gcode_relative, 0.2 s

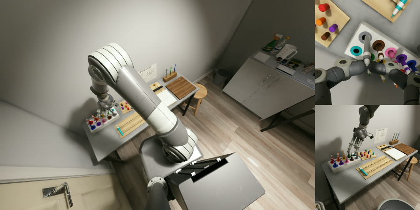R 573 322 927, 11 13 -98, -69 72 2, 3, tips 0 -15 158, 30 95 176, 0 11 161, -30 95 176. Base. Camera 3 129 1702, 48 -21 -85, -40 -92 0

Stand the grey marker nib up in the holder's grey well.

G91 G1 X6.3 Y1.9 Z0.2 A0.5 B-0.9 C1.4 S0.4
